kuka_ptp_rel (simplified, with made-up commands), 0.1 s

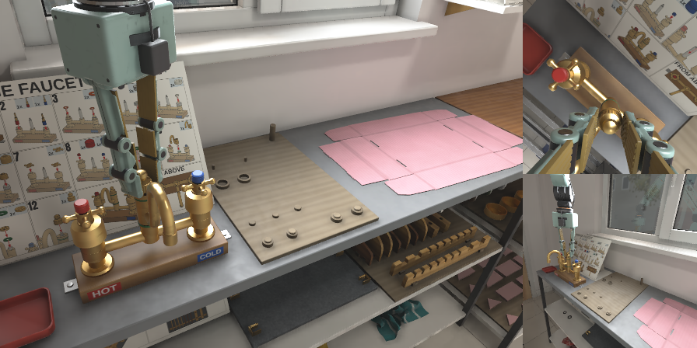R joints -42 46 102 0 32 7, 615 528 965, 0 0 -100, 57 -82 0, 32. Torso joints 231. Camera 109 617 1303, 71 -42 -56, -48 -87 5

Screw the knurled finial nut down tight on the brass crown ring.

PTP_REL {A1 0.00, A2 0.00, A3 0.00, A4 0.01, A5 0.00, A6 -8.83}
